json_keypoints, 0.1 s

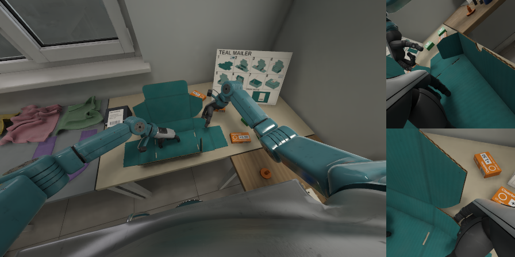R 514 -163 71, -50 49 -71, 82 0 -57, 50, tips 15 3 124, 15 91 126, 6 43 74. L 457 33 16, 1 -1 -100, -14 99 -1, 56, tips 16 2 124, 15 -93 126, 7 -45 63. Base. Head -13 56. Camera 121 -16 617, 55 -12 -82, -22 -98 0
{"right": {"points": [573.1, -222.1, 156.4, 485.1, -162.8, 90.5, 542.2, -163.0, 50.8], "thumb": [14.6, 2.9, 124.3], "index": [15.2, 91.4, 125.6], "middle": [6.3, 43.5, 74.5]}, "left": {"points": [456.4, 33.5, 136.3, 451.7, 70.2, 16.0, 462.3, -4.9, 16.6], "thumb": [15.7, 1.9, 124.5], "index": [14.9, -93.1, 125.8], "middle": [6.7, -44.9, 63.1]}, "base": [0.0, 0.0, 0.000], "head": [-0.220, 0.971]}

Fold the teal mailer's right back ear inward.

{"right": {"points": [547.9, -231.3, 151.3, 465.6, -156.2, 94.9, 522.2, -156.0, 55.0], "thumb": [14.5, 2.9, 124.3], "index": [15.1, 89.8, 125.7], "middle": [6.2, 43.6, 73.8]}, "left": {"points": [455.5, 35.5, 126.4, 451.5, 66.0, 6.4, 460.2, 5.2, 6.4], "thumb": [14.8, -8.3, 125.5], "index": [15.1, -83.6, 126.7], "middle": [6.6, -45.2, 63.4]}, "base": [0.0, 0.1, 0.000]}
